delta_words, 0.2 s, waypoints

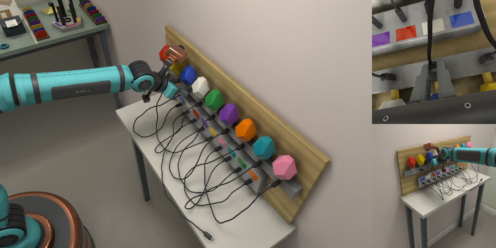R -7 737 876, 65 65 40, -53 1 85, 11. Camera 1761, 0 72 69, 100 0 0

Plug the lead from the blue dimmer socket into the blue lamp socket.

R right 9 away 6 tipaway 0 close 11
